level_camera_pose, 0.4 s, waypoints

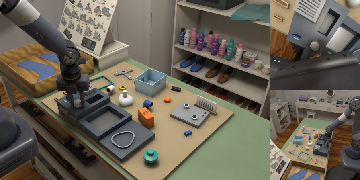R -233 611 836, 0 99 11, 100 0 0, 31. Base. Camera 716, -1 56 83, 100 2 0
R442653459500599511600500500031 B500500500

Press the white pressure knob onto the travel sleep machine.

R442654459500599511600500500000
